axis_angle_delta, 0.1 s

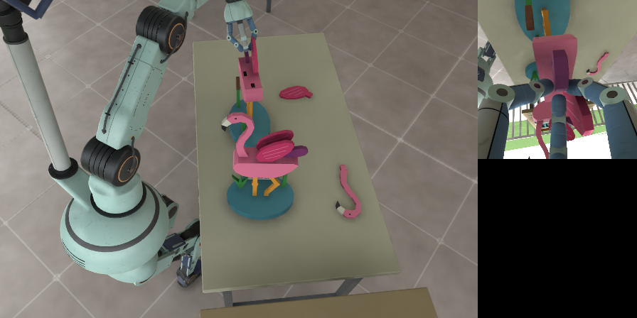R 538 -7 322, -24 -47 -85, 33 -86 38, 13, tips 0 -14 145, 13 12 146, -10 8 144. Base. Camera -250 -648 1201, 41 36 -84, 64 -77 -1

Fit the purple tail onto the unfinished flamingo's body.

position: 0.0 0.0 0.0; gripper: 1.8; thumb: 0.0 -0.4 0.1; index: 0.3 -0.2 0.0; middle: -0.5 0.1 0.2
base: 0.0 0.0 0.0
